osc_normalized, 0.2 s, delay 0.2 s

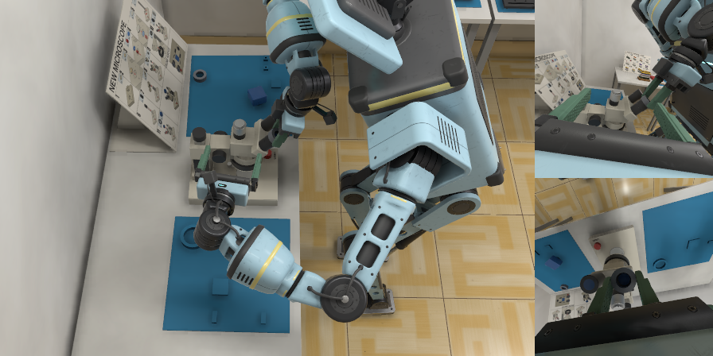R 346 91 263, 32 -3 -95, 2 100 -3, 39. L 450 187 308, -17 -98 -8, -98 17 0, 110. Base. Camera 371 1084 1585, 0 -55 -84, -100 -1 1

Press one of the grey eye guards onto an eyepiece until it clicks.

[0.003, -0.001, -0.004, 0.000, 0.000, 0.000, 0.99, 0.000, 0.000, 0.000, 0.000, 0.000, 0.000, -1.00, 0.000, 0.000, 0.000]
